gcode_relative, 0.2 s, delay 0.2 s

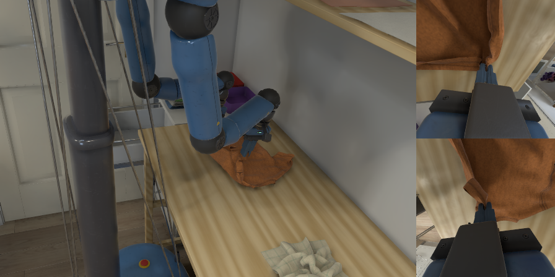R 416 -11 875, -17 14 -98, 98 -3 -18, 4. L 374 234 835, -30 2 -95, -95 4 30, 4. Base. Camera -290 -1008 1665, 41 75 -52, 89 -44 7

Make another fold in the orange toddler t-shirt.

T1 G91 G1 X18.8 Y0.3 Z-13.2 A2.4 B2.2 C4.6 S0.0
T2 G91 G1 X5.9 Y-0.2 Z-4.5 A0.4 B4.1 C1.8 S6.2
